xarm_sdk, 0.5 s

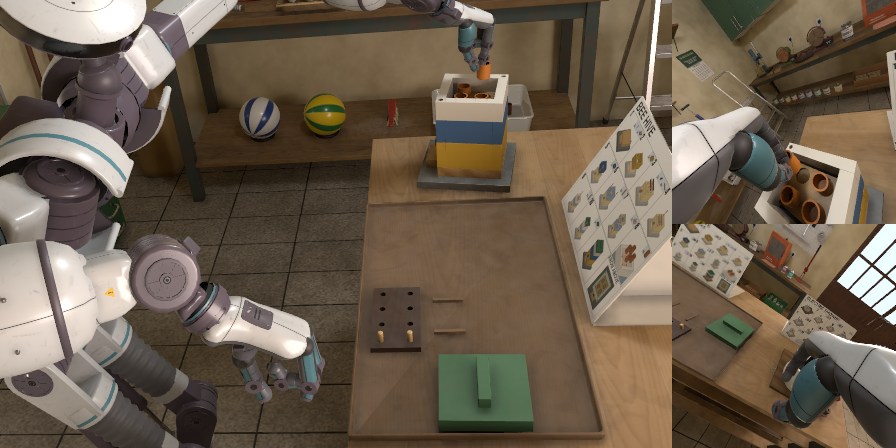R 396 -499 281, -1 0 -100, 99 -13 -1, 21, tips 21 29 153, 23 86 155, 9 55 93. L 836 468 284, 8 4 -100, -84 -53 -9, 0, tips 21 -49 152, 25 -66 155, 9 -55 79. Base. Camera 516 -1236 1054, -3 82 -57, 99 -4 -10
right.set_servo_cartesian([396.0, -498.6, 281.3, -179.6, 0.3, 82.7])
right.set_gripper_position(148)
right.move_thumb(20.8, 29.4, 153.0)
right.move_index(22.6, 86.4, 154.6)
right.move_middle(8.9, 54.8, 92.9)
left.set_servo_cartesian([835.8, 468.2, 283.8, -174.8, -0.6, -57.9])
left.set_gripper_position(0)
left.move_thumb(21.3, -49.0, 152.5)
left.move_index(25.1, -66.0, 155.1)
left.move_middle(8.8, -55.3, 79.0)
base.move(0.0, 0.0, 0.0)

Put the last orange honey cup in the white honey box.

right.set_servo_cartesian([396.0, -498.8, 281.0, -179.6, 0.3, 82.7])
right.set_gripper_position(147)
right.move_thumb(20.9, 29.1, 153.1)
right.move_index(22.6, 86.2, 154.5)
right.move_middle(8.9, 54.9, 93.1)
left.set_servo_cartesian([838.0, 472.6, 242.1, -174.3, -0.4, -57.4])
left.move_thumb(23.3, -59.0, 149.6)
left.move_index(26.5, -55.7, 151.8)
left.move_middle(8.8, -55.4, 79.0)
base.move(0.2, 0.0, 0.0)
